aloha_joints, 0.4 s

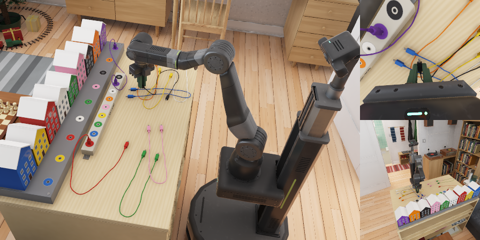R joints 13 35 60 0 84 26, 592 -193 914, 0 0 -100, -64 -77 0, 12. Torso joints 263. Base. Camera 299 1066 1962, 6 -71 -70, -99 -15 7
[0.233, 0.616, 1.053, 0.000, 1.472, 0.461, 0.11, 0.263, 0.000, 0.000, 0.000]

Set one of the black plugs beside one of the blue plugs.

[0.312, 0.644, 1.049, 0.000, 1.450, 0.951, 0.00, 0.263, 0.000, 0.000, 0.000]
